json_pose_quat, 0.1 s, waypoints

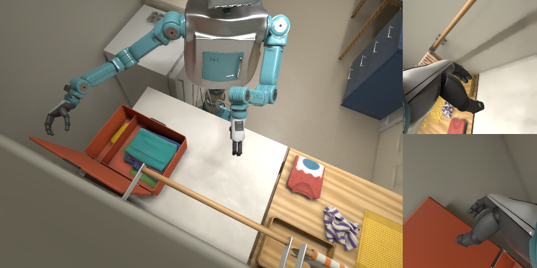R 503 -725 383, 97 21 -16, 17 -96 -20, 64, tips 15 7 125, 21 86 125, 4 86 125. L 557 39 377, 17 1 -98, -98 -9 -17, 65, tips 15 -7 124, 21 -87 125, 4 -87 125. Base. Camera 914 -110 1278, -41 1 -91, -1 100 2
{"right": {"position": [0.503, -0.725, 0.383], "rotation": [0.133, -0.762, -0.003, -0.634], "gripper": 0.064, "thumb": [0.015, 0.007, 0.125], "index": [0.021, 0.086, 0.125], "middle": [0.004, 0.086, 0.125]}, "left": {"position": [0.557, 0.039, 0.377], "rotation": [0.063, -0.736, 0.671, -0.060], "gripper": 0.065, "thumb": [0.015, -0.007, 0.124], "index": [0.021, -0.087, 0.125], "middle": [0.004, -0.087, 0.125]}, "base": [0.000, 0.000, 0.000]}

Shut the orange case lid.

{"right": {"position": [0.525, -0.743, 0.412], "rotation": [0.165, -0.729, -0.034, -0.664], "thumb": [0.015, 0.008, 0.124], "middle": [0.004, 0.087, 0.125]}}
